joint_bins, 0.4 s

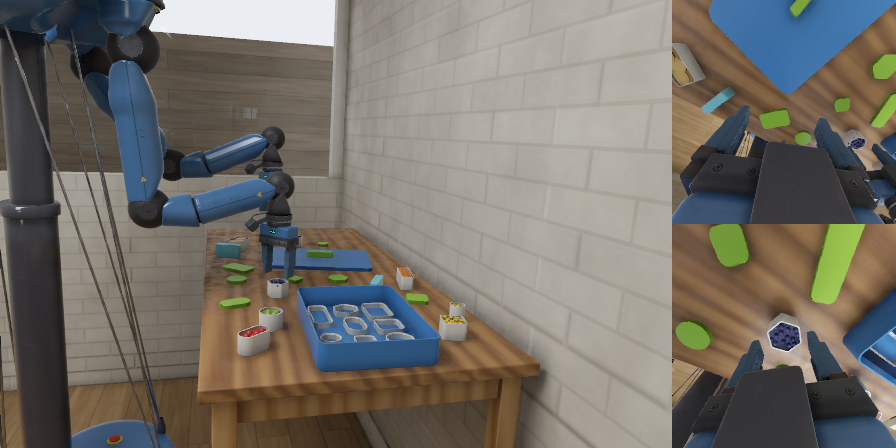R joints 21 -2 109 0 -107 -40, 398 -337 70, 0 1 -100, 33 -95 -1, 64. L joints -33 33 81 0 -114 33, 527 -75 185, 0 0 -100, 0 -100 0, 94. Torso joints 788. Base. Camera -260 -1434 434, 60 78 -18, 80 -60 4

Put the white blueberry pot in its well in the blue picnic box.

129 129 125 128 130 127 174 128 128 127 128 128 128 255 128 128 128 128
